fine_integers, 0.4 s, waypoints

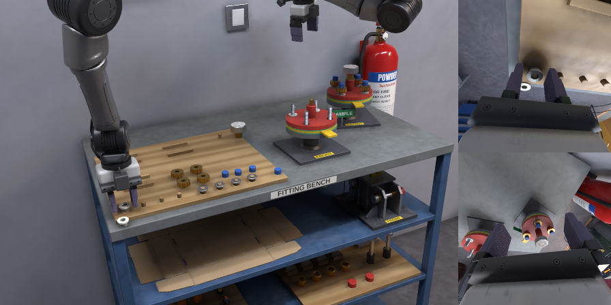R 417 -243 292, 10 -13 -99, 43 -89 16, 94. L 72 514 35, 0 0 -100, -7 -100 0, 39. Base. Camera -942 685 609, 83 -37 -42, -44 -90 -6
41687,-24259,29155,29132,6765,993,9400,7238,51379,3523,31388,-1082,-17,3870,0,0,0

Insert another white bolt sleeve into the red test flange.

41684,-24265,29156,29131,6765,995,9400,7223,51374,3521,31399,-1078,-36,1770,-1,-8,-1
